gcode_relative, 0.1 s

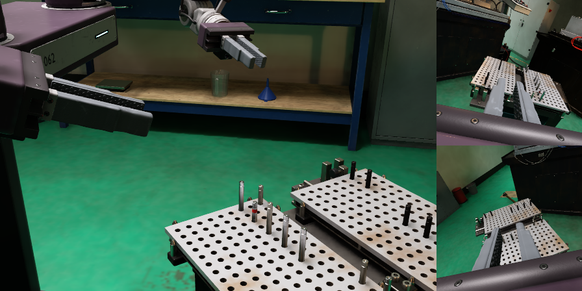R 396 -369 273, 77 52 -36, 54 -84 -5, 26. L 459 134 210, 64 -74 -22, -74 -66 8, 16. Camera 577 -824 455, -18 89 -41, 98 20 0

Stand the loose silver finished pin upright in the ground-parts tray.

T1 G91 G1 X9.7 Y6.8 Z-4.5 A3.5 B4.3 C-0.7 S25.7
T2 G91 G1 X13.6 Y-10.4 Z-16.5 A1.9 B1.0 C-0.2 S16.0
